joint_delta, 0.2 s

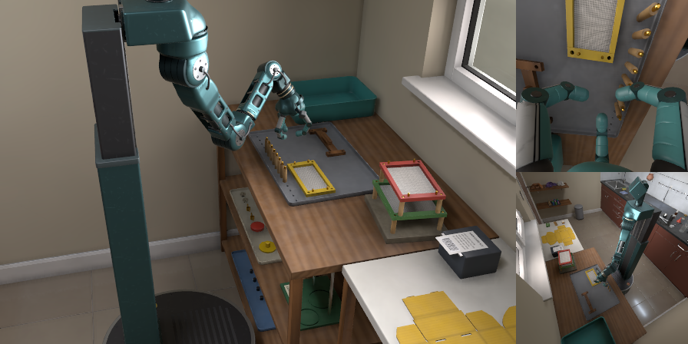R joints -42 27 99 -36 -103 -133, 456 258 104, 0 0 -100, -94 34 0, 43, tips 0 -30 137, 26 15 137, -26 15 136. Torso joints 618. Base. Camera -92 -1473 1056, 21 83 -52, 97 -24 0

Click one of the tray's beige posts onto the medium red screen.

R431500473483495552499t500499500i500500500m500500500
